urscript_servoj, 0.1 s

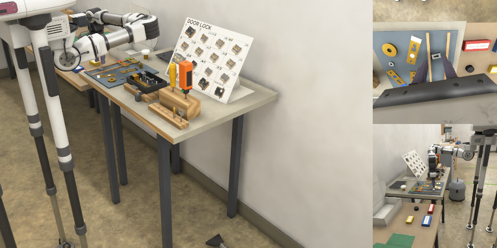R joints 12 97 -89 118 -83 87 -87, 530 315 948, -1 -1 -100, -23 97 -1, 36. Torso joints 661. Base. Camera -283 -1424 1691, 53 68 -51, 79 -62 0
servoj([0.2081, 1.6922, -1.5618, 2.0619, -1.4513, 1.5263, -1.5237])
rq_move(171)
set_torso([0.661])
set_base([0.000, 0.000, 0.0000])

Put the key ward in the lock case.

servoj([0.2068, 1.6803, -1.5796, 2.0641, -1.4724, 1.5114, -1.5213])
